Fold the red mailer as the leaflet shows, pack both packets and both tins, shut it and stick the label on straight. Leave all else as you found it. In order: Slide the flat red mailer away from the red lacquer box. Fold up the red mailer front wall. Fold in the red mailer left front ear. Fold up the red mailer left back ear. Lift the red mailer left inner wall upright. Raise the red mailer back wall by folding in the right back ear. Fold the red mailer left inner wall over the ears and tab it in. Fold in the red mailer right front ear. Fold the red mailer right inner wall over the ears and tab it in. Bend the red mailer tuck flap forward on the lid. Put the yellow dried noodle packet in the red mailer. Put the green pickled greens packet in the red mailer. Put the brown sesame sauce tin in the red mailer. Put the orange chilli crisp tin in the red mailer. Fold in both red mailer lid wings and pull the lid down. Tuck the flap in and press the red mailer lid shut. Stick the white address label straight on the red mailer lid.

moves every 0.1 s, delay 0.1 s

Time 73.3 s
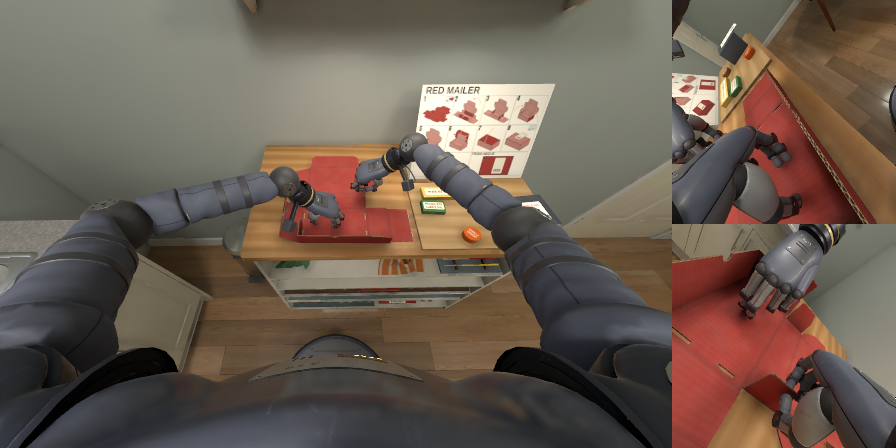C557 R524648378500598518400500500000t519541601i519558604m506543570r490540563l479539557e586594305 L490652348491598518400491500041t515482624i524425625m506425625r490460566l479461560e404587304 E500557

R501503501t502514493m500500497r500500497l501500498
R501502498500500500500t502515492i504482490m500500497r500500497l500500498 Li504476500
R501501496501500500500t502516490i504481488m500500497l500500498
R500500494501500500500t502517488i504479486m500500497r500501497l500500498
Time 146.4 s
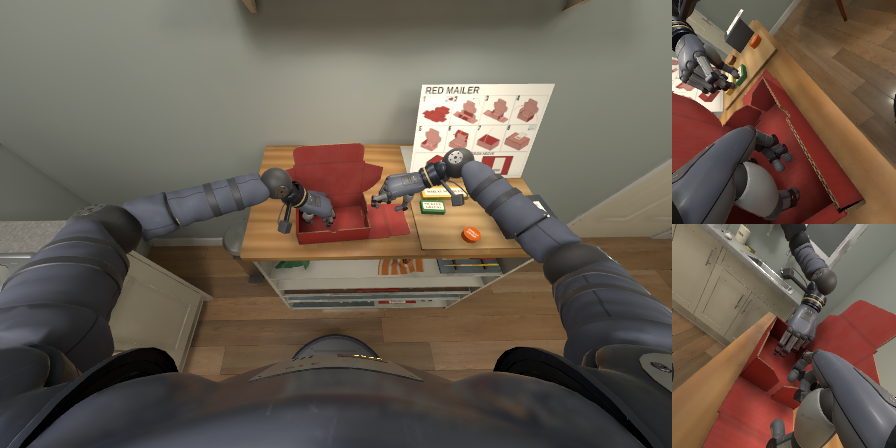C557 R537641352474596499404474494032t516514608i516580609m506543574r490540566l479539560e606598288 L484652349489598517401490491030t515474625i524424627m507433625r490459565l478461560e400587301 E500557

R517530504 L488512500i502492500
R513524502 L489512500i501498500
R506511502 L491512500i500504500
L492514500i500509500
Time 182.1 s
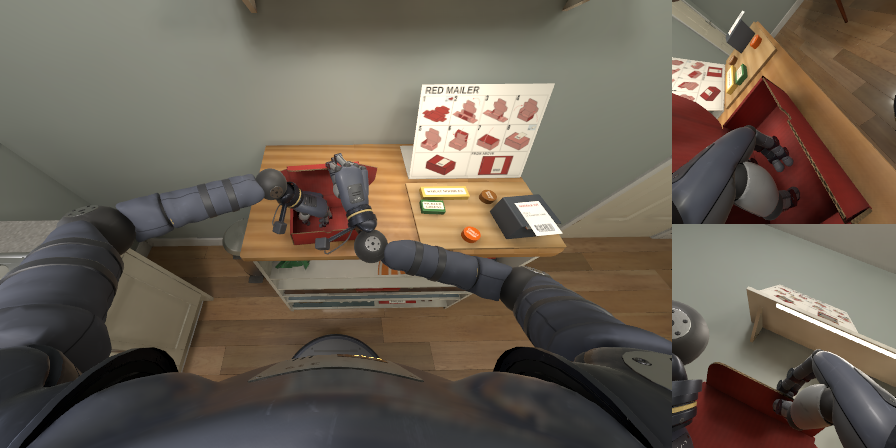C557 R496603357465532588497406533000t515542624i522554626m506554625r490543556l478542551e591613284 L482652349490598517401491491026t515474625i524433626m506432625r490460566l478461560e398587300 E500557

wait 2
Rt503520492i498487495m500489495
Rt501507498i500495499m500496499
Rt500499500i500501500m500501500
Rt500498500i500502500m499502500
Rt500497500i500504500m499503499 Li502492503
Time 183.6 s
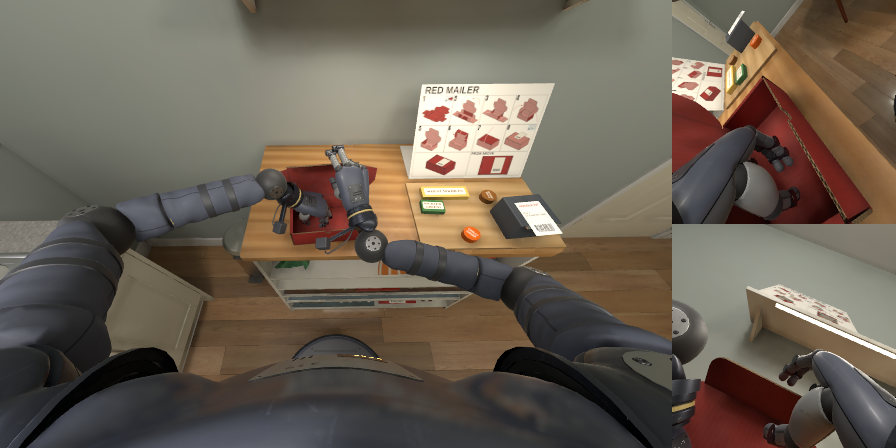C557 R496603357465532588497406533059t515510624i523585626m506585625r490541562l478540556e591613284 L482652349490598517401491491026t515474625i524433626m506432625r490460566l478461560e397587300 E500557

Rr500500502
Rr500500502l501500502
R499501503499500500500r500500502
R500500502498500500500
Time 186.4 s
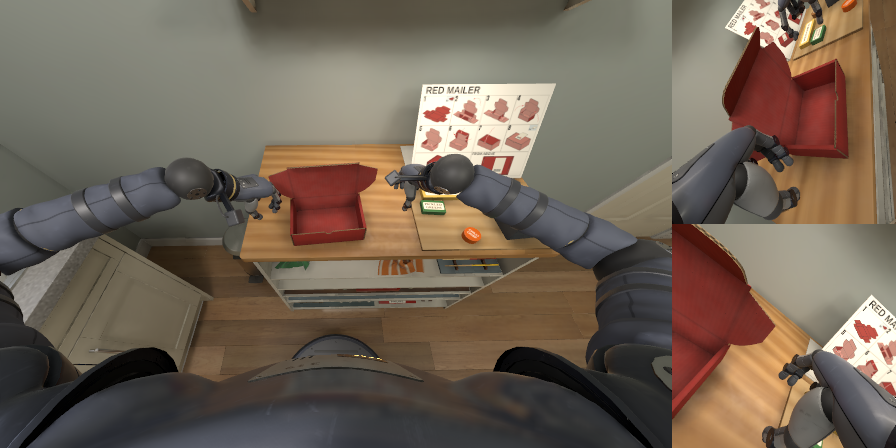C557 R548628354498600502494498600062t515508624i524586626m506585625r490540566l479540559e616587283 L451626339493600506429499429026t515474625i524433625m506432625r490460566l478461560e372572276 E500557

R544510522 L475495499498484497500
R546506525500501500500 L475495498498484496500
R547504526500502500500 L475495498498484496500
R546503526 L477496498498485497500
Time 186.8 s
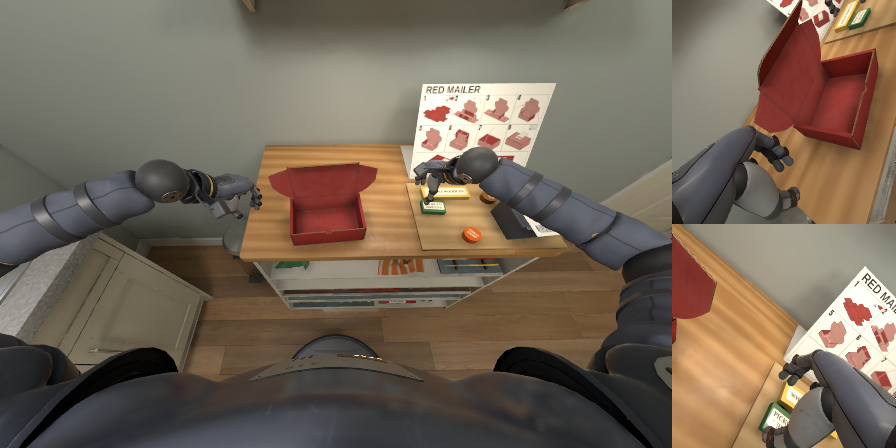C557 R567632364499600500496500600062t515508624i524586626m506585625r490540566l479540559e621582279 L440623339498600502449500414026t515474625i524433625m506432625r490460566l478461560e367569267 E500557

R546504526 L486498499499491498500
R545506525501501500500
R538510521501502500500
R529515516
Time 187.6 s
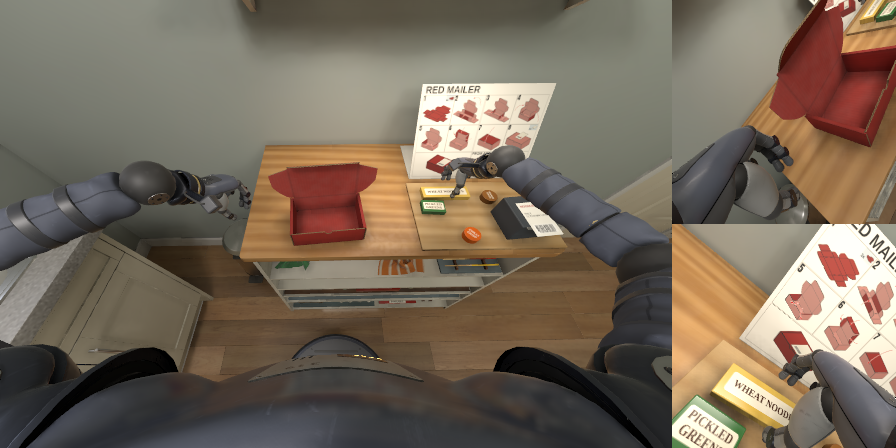C557 R593644379499600500499500600062t515508624i524586626m506585625r490540566l479540559e620583279 L435622338500600500459500409026t515474625i524433625m506432625r490460566l478461560e365566262 E500557

R500500499
hold
hold
hold
R500499499
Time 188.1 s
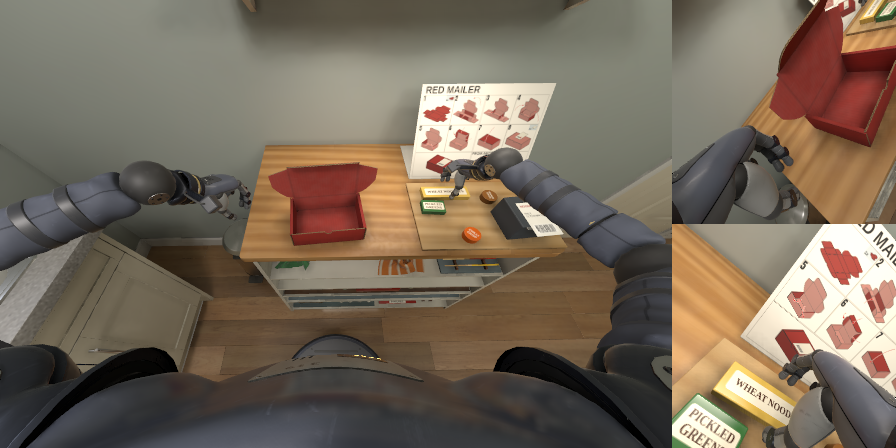C557 R593645379500600500499500600062t515508624i524586626m506585625r490540566l479540559e620584279 L435622338500600500459500409026t515474625i524433625m506432625r490460566l478461560e365566263 E500557

R500499498
R500499497
R500499498
hold
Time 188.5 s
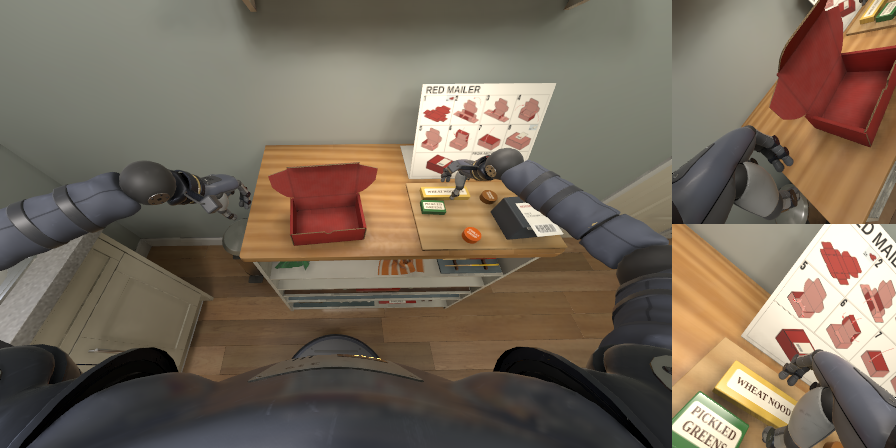C557 R593644378500600500499500600062t515508624i524586626m506585625r490540566l479540559e621584279 L435622338500600500459500409026t515474625i524433625m506432625r490460566l478461560e365566263 E500557

hold
R499505501
R499510501
R500511500
R501510500e499500501
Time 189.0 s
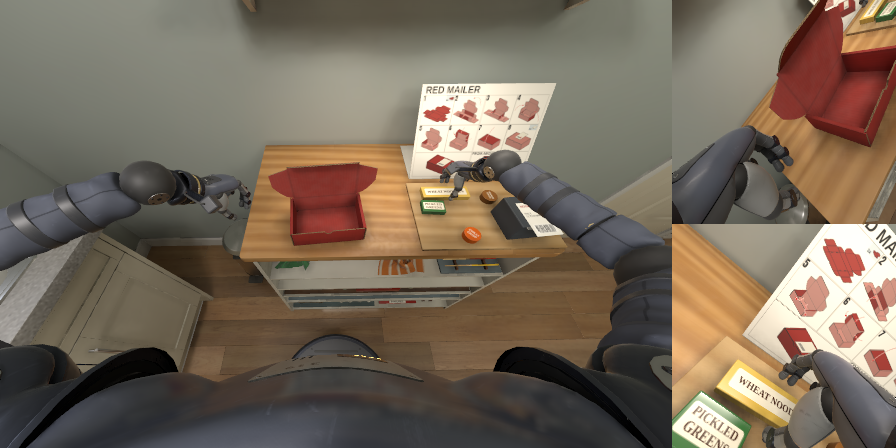C557 R593646378500600500499500600062t515508624i524586626m506585625r490540566l479540559e620584279 L435622338500600500459500409026t515474625i524433625m506432625r490460566l478461560e365566263 E500557

R500510500
R500509500
hold
R500501500
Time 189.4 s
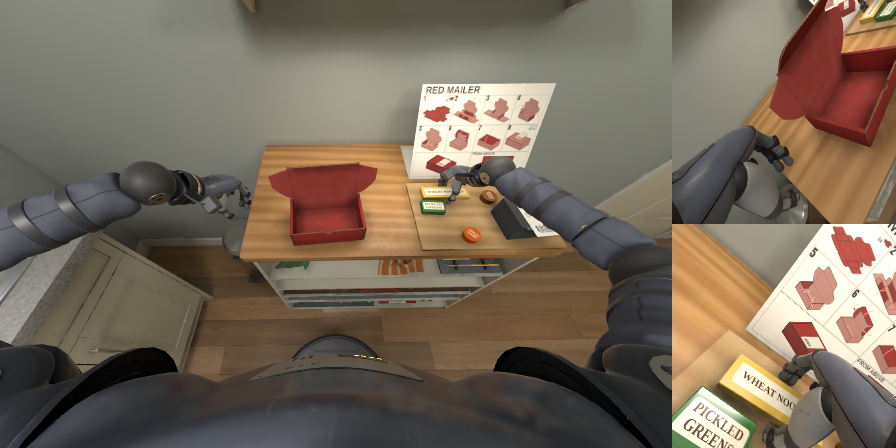C557 R593651378500600500499500600062t515508624i524586626m506585625r490540566l479540559e619585280 L435622338500600500459500409026t515474625i524433625m506432625r490460566l478461560e365567263 E500557

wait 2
Rt500505500i500496500m500495500
hold
Rt500505500i500496500m500495500
Rt500504500i500495500m500495500
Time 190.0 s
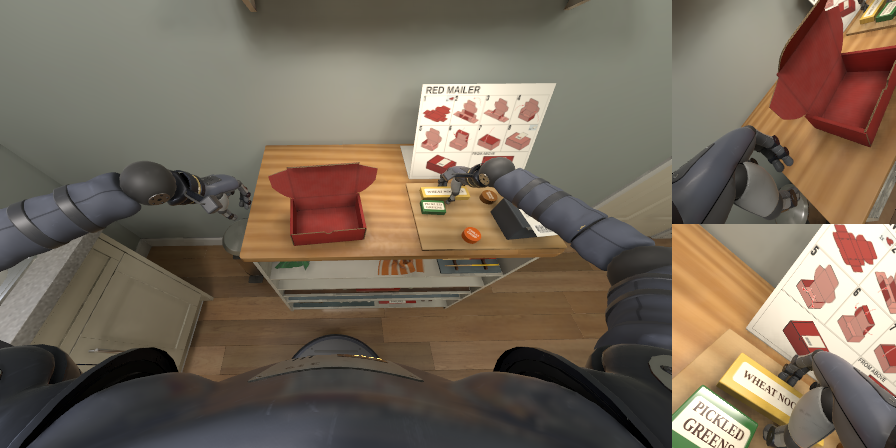C557 R593651378500600500499500600055t515512624i524583626m506581625r490540566l479540559e619586280 L435622338500600500459500409026t515474625i524433625m506432625r490460566l478461560e365567263 E500557

Rt500504500i500495500m500495500
Rt500504500i500495500m500495500
Rt500504500i500494500m500501500
Rt500499500i500494500
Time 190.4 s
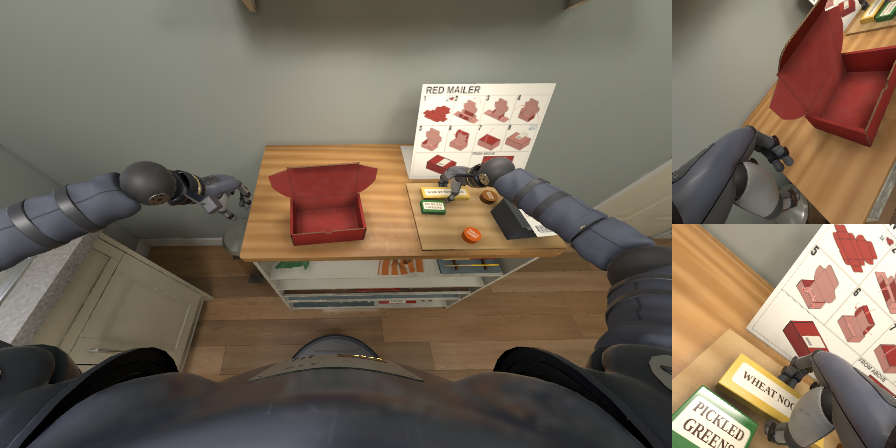C557 R593651378500600500499500600046t515516624i524577626m506577625r490540566l479540559e619586279 L435622338500600500459500409026t515474625i524433625m506432625r490460566l478461560e365567262 E500557

Rt500502500i500498500m500498500
Rt501507499i499497499m500495499r500500499l500500499
Rt501513498i499496499m500493499r500500497l500500497
Rt501513498i499495499
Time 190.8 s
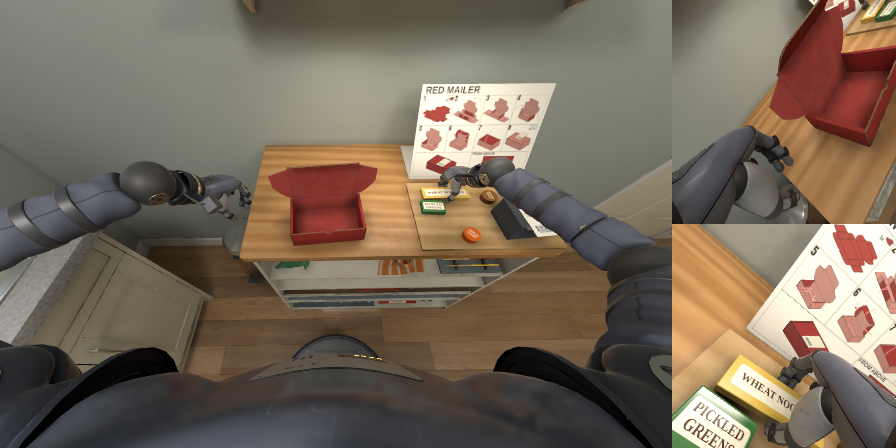C557 R593651378500600500499500600045t515515625i524575626m506576625r490540566l479540559e619586280 L435622338500600500459500409026t515474625i524433625m506432625r490460566l478461560e365567263 E500557

R500496500i499493499m500494499r500500497
R500488500r500500497l501501498
R500478500l501501498
R500469500r500500497l501501498
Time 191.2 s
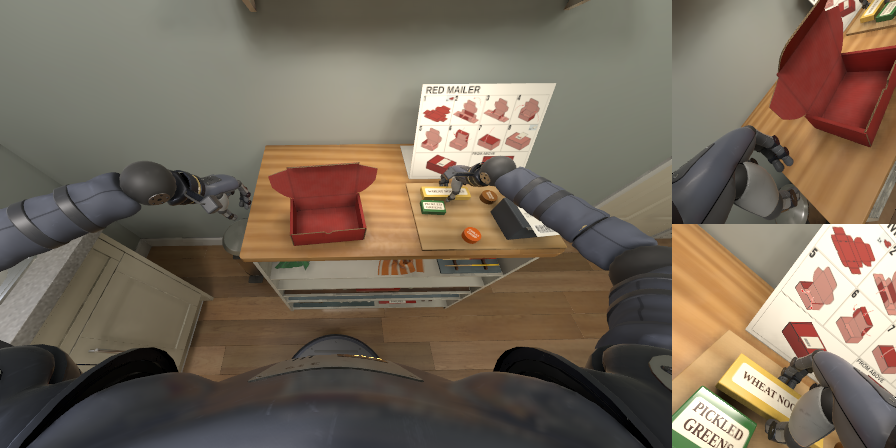C557 R593649378500600500499500600043t515517624i523575626m506575625r490540562l479540556e620585279 L435622338500600500459500409026t515474625i524433625m506432625r490460566l478461560e365567262 E500557

R496467497500499500500i500494499r500501497l500500498
R489471493
R481479486500499500500r500501497l500500498
R470486480500498500500
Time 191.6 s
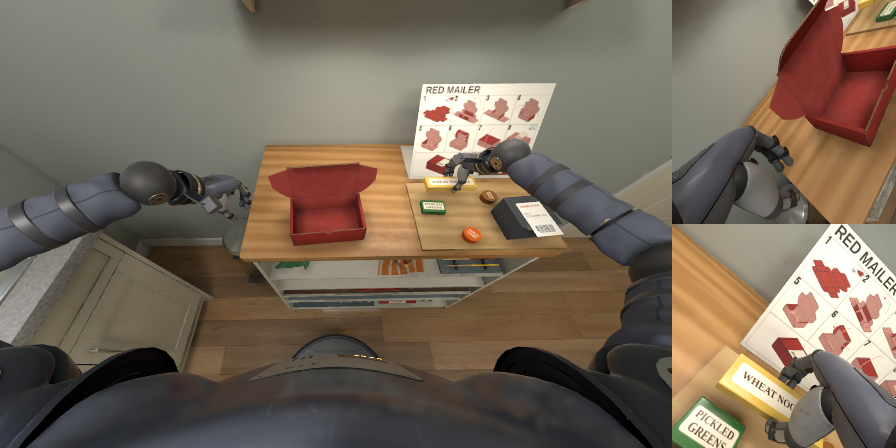C557 R591636377500600500498500600043t515517624i524575626m506575625r490541559l479541553e622580278 L435622338500600500459500409026t515474625i524433625m506432625r490460566l478461560e365567263 E500557

R462491475500497500500
R458494472r500501499l500501499
R456496471499498500500e500501500
R455497472499497500500
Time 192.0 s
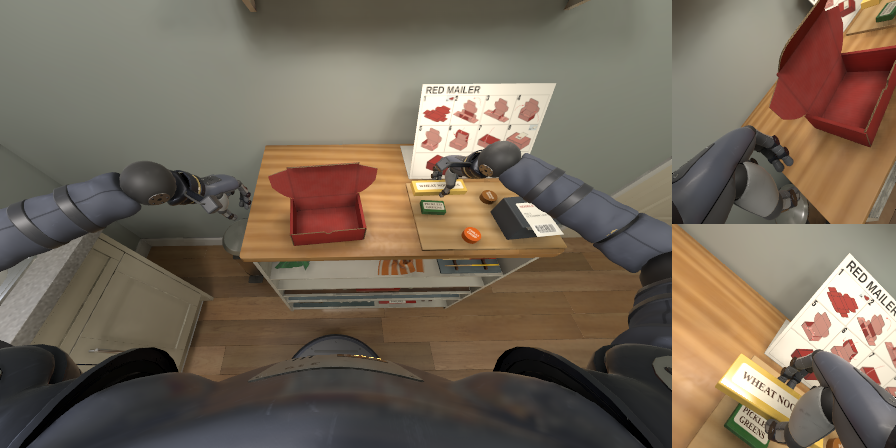C557 R575632366500600501495499600043t515517624i524575626m506575625r490541557l478541552e624580276 L435622338500600500459500409026t515474625i524433625m506432625r490460566l478461560e365567263 E500557

R455497475500497500500r499502499
R454498478
R452498482499498501500
R450499486
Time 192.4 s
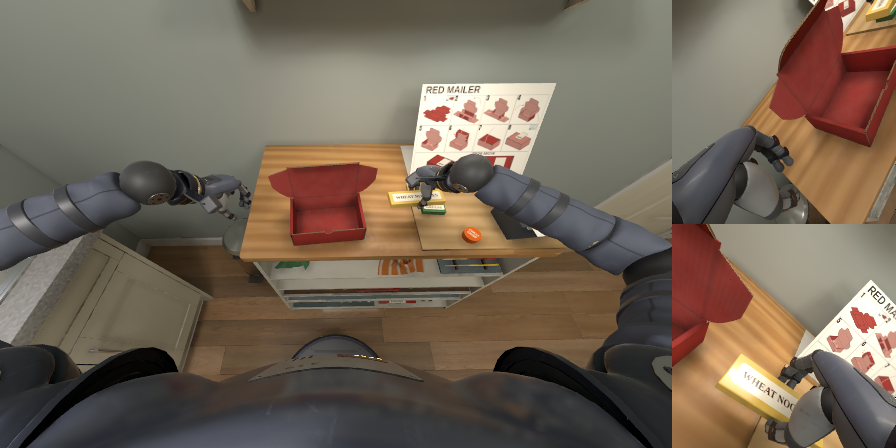C557 R555630355500600501492499600043t515517624i524575626m506575625r490543556l478542551e621583279 L435622338500600500458500409026t515474625i524433625m506432625r490460566l478461560e365566263 E500557

R449500490
R448501493e466515528
R447501496e462513529
R447501497e459513527
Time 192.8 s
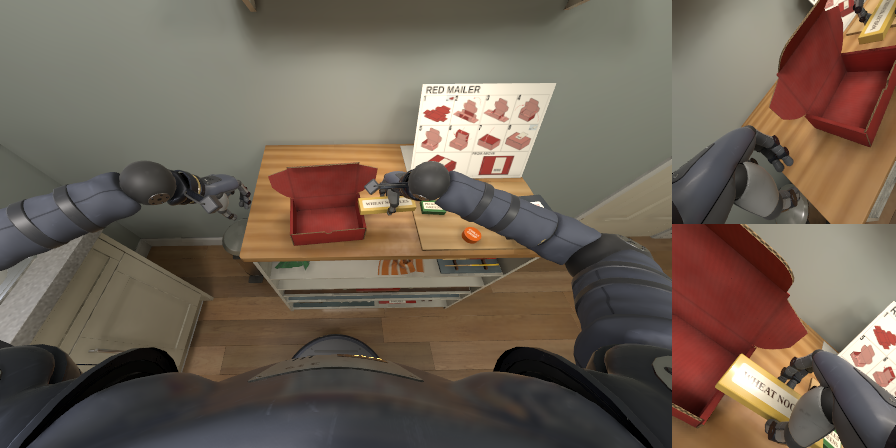C557 R533630350499600500490500600043t515517624i524575626m506575625r489543556l478542551e608591289 L435622338500600500459500409026t515474625i524433625m506432625r490460566l478461560e365566262 E500557

R448502496
R448501496
R450502497
R454505497
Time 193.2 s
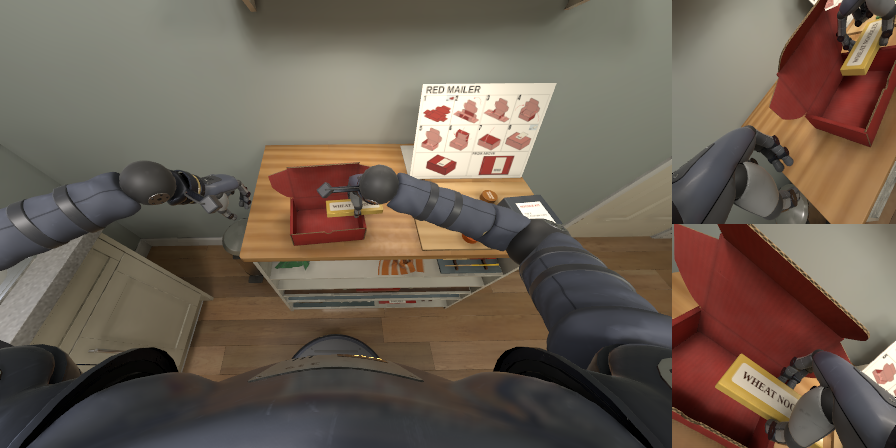C557 R509631349499600500490500600043t515517624i524575626m506575625r489543556l478542551e589597300 L435622338500600500459500409026t515474625i524433625m506432625r490460566l478461560e365566262 E500557

R465513498e468506508
R479521501
R490528503
R497532503
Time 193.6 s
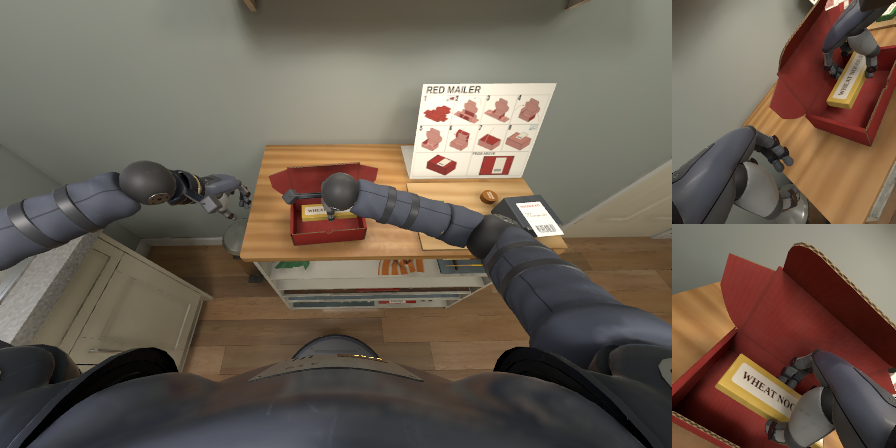C557 R494637348500600500490500600043t515517624i524575626m506575625r489543556l478542551e575600304 L435622338500600500459500409026t515474625i524433625m506432625r490460566l478461560e365566262 E500557

R500529503
R500521502
R500515500
R500511500
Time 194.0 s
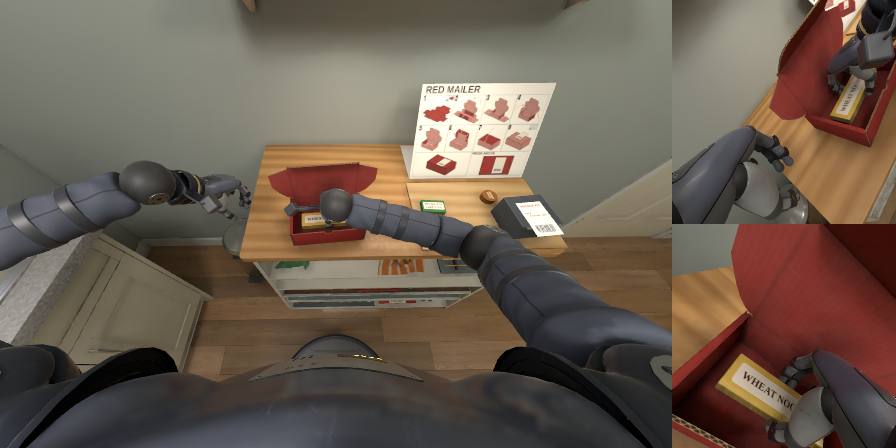C557 R492649350499600500490500600043t515517624i524575626m506575625r489543556l478542551e573605301 L435622338500600500459500409026t515474625i524433625m506432625r490460566l478461560e365566262 E500557

R500507500
hold
hold
hold
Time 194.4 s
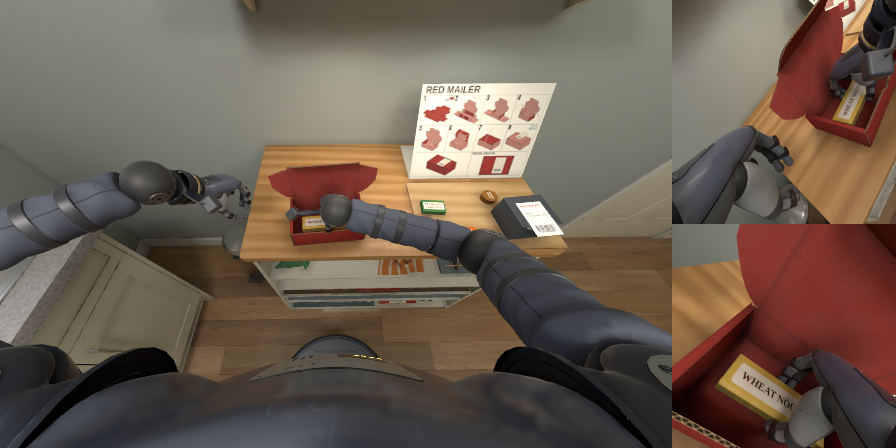C557 R492653350499600500490500600043t515517624i524575626m506575625r489543556l478542551e573606300 L435622338500600500459500409026t515474625i524433625m506432625r490460566l478461560e365566262 E500557

R501500500t500506499i500497499m500497499
Rt499500500i500499500m500499500
Rt500499500i500502500m500502500
Rt500498500i500503500m500503500
Rt500497500i500504500m500504500
Rt500492500i500509500m500508500r500499502l500499501
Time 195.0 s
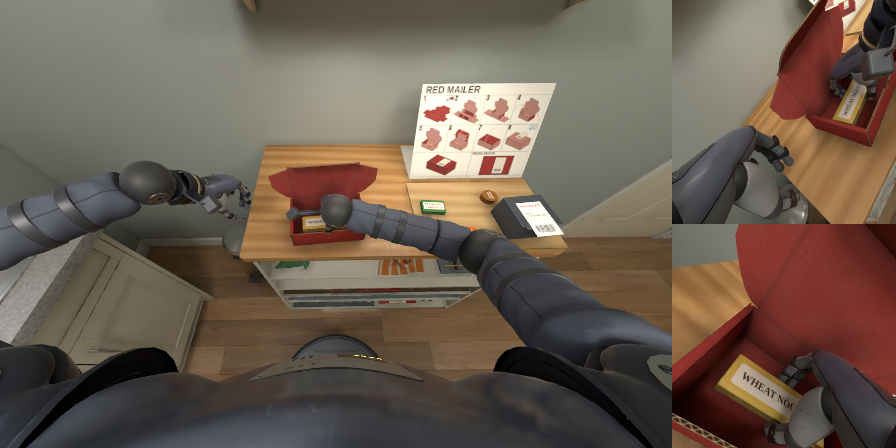C557 R493653350499600500490500600048t515514624i524577625m506577625r489543556l478542551e573606300 L435622338500600500459500409026t515474625i524433625m506432625r490460566l478461560e365566263 E500557

Rt500494500r501496503l500500503
Rm500506500r500499505l500499504
Rr500499503
Rm500503500r500501505l501498505
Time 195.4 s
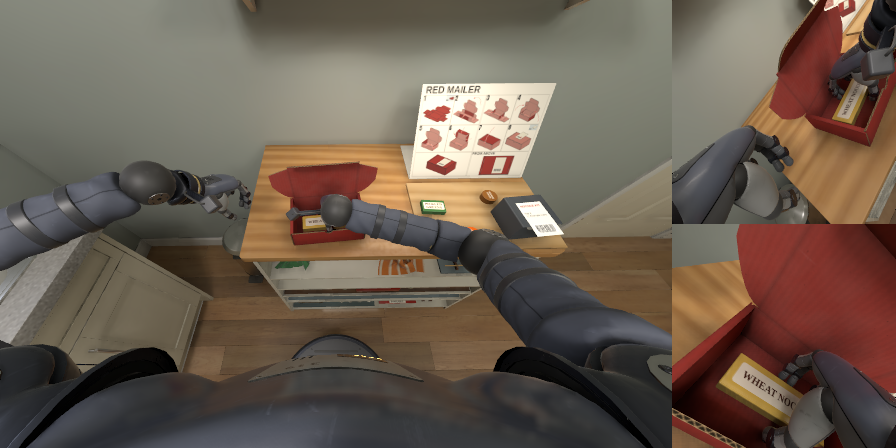C557 R493653350499600500490500600062t515508624i524585625m506585625r490541560l478541555e573606300 L435622338500600500459500409026t515474625i524433625m506432625r490460566l478461560e365566263 E500557

R500496500m500502500l501498503e501495503
R500490499r500501503l501499503
R500480499r500500502
R500470498m500499500l500500501
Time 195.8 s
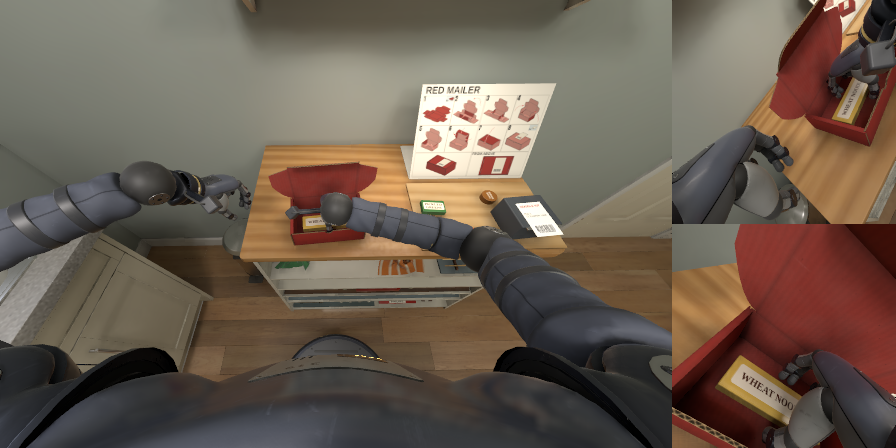C557 R493650349499600500490500600063t515508624i524586625m506587625r490541564l479539559e573605300 L435622338500600500459500409026t515474625i524433625m506432625r490460566l478461560e365567262 E500557

R502463497
R505463494r500499501
R515470495e514487505
R531482498500501499500
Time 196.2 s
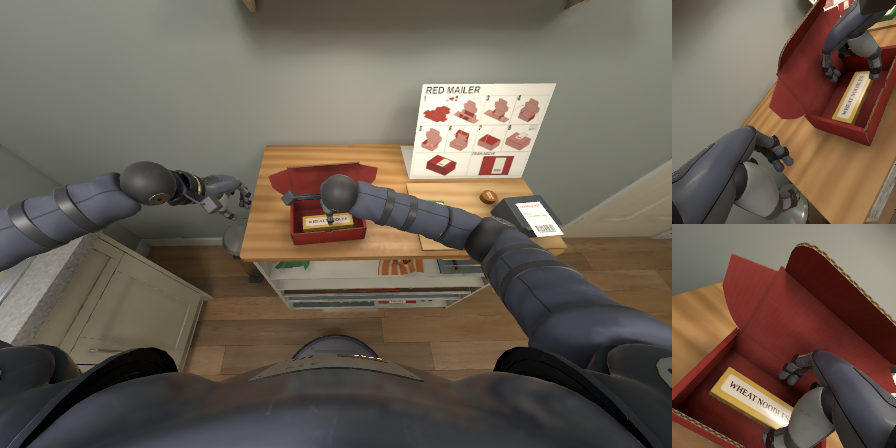C557 R494634348499600500490500600063t515508624i524586625m506586625r490540566l478539559e575601303 L435622338500600500459500409026t515474625i524433625m506432625r490460566l478461560e365567263 E500557

R544490501500502500500
R551496502500502500500
R553498503500502500500
R553498503499503500500e544487479
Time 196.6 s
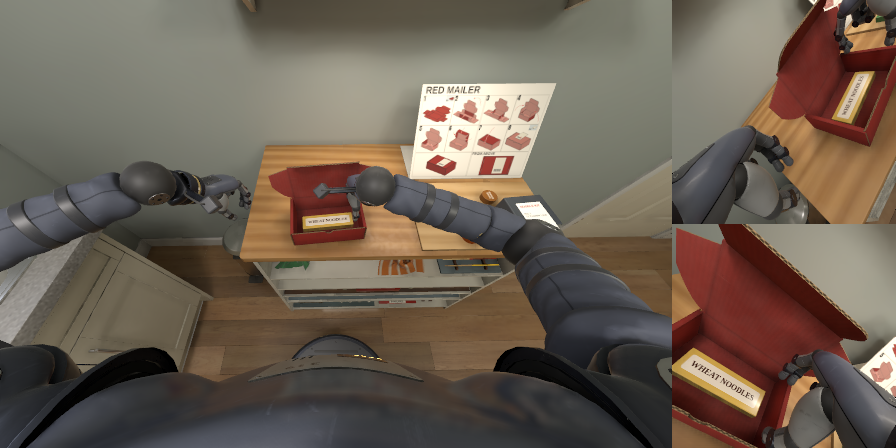C557 R514631348500600501493499600063t515508624i524586625m506586625r490540566l478539559e590597299 L435622338500600500458500409026t515474625i524433625m506432625r490460566l478461560e365567262 E500557

R553498504499503500500e542484478
R552499506500502500500e538485476
R552501508500502500500e533486475
R552501510500503500500e530485475
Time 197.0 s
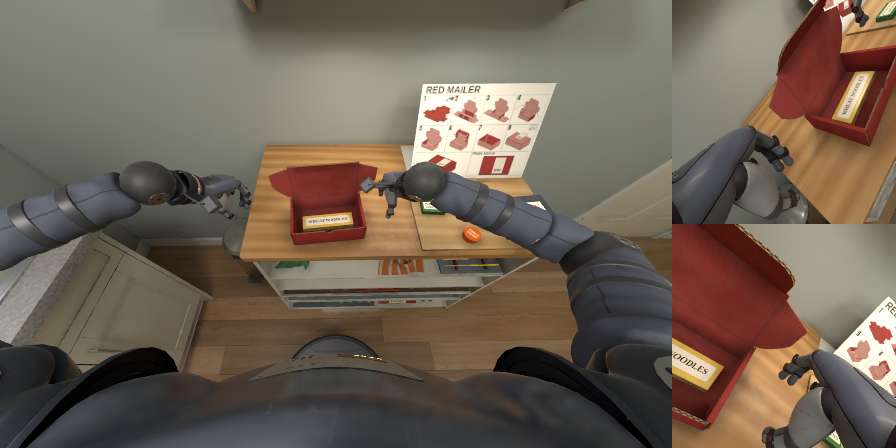C557 R538630350499600500497500600063t515508624i524586625m506586625r490540566l478539559e609591289 L435622338500600500459500409026t515474625i524433625m506432625r490460566l478461560e365566262 E500557

R551503512500503500500e525485477
R550505514500503500500e521486479
R550506516500503500500e517487482
R550506518500503499500e514488485
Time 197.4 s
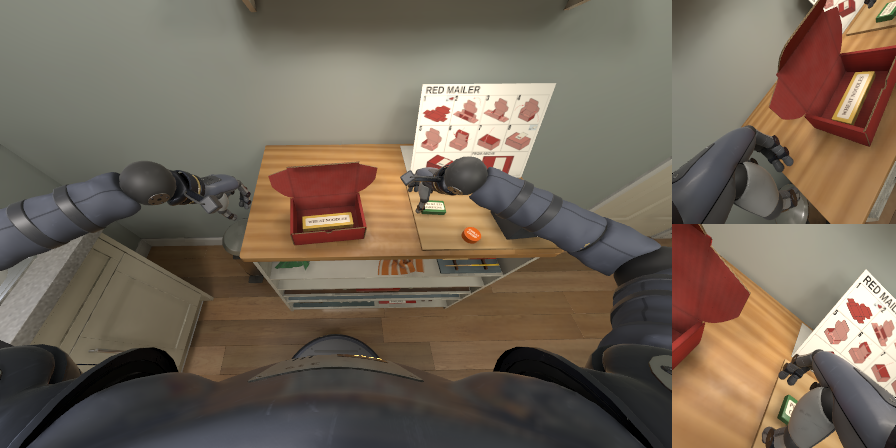C557 R560632356499600500501500600063t515508624i524586625m506586625r490540566l478539559e620584279 L435622338500600500459500409026t515474625i524433625m506432625r490460566l478461560e365566263 E500557

R545509516501503499500
R536513513501503500500
R523521508
R510528503
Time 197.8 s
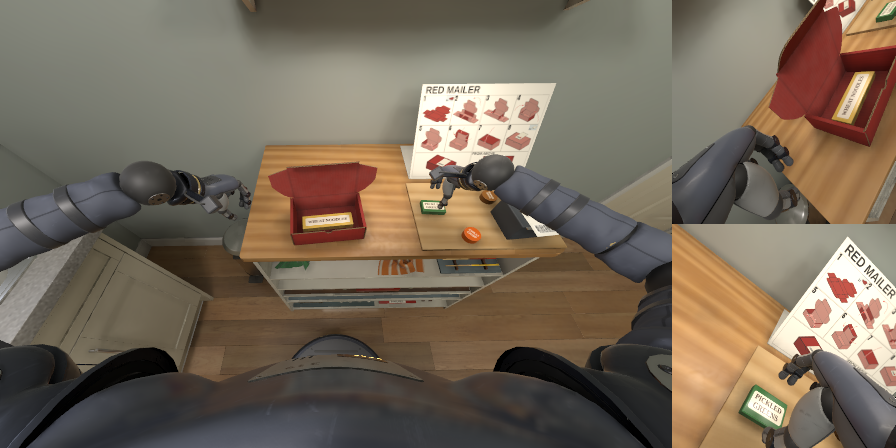C557 R578637363500600500505500600063t515508624i524586625m506586625r490540566l478539559e625581273 L435622338500600500459500409026t515474625i524433625m506432625r490460566l478461560e365567263 E500557

R502524501
R500511500
hold
hold
